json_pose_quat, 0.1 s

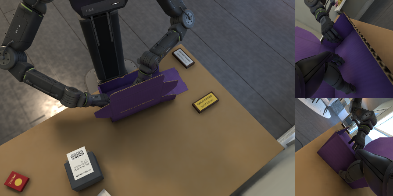R 441 -136 23, 17 16 -97, -5 99 16, 5, tips 13 33 102, 18 50 105, 3 51 105, -10 52 101, -23 53 92. L 442 28 15, 21 6 -98, -35 94 -1, 70, tips 13 1 104, 18 -80 105, 3 -81 105, -11 -81 102, -23 -82 89. Base. Camera 970 -151 1038, -43 19 -88, 38 92 1
{"right": {"position": [0.441, -0.136, 0.023], "rotation": [0.086, -0.018, 0.993, 0.081], "gripper": 0.005, "thumb": [0.013, 0.033, 0.102], "index": [0.018, 0.050, 0.105], "middle": [0.003, 0.051, 0.105], "ring": [-0.010, 0.052, 0.101], "little": [-0.023, 0.053, 0.092]}, "left": {"position": [0.442, 0.028, 0.015], "rotation": [0.108, -0.175, 0.979, 0.012], "gripper": 0.070, "thumb": [0.013, 0.001, 0.104], "index": [0.018, -0.080, 0.105], "middle": [0.003, -0.081, 0.105], "ring": [-0.011, -0.081, 0.102], "little": [-0.023, -0.082, 0.089]}, "base": [0.000, 0.000, 0.000]}

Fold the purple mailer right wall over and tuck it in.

{"right": {"position": [0.442, -0.137, 0.025], "rotation": [0.087, -0.014, 0.994, 0.071], "gripper": 0.000, "thumb": [0.017, 0.057, 0.090], "index": [0.017, 0.034, 0.099], "middle": [0.003, 0.043, 0.102], "ring": [-0.010, 0.050, 0.101], "little": [-0.023, 0.050, 0.091]}, "left": {"position": [0.442, 0.031, 0.005], "rotation": [0.104, -0.176, 0.979, 0.019], "gripper": 0.067, "thumb": [0.022, 0.002, 0.104], "index": [0.020, -0.073, 0.106], "middle": [0.004, -0.081, 0.105]}}
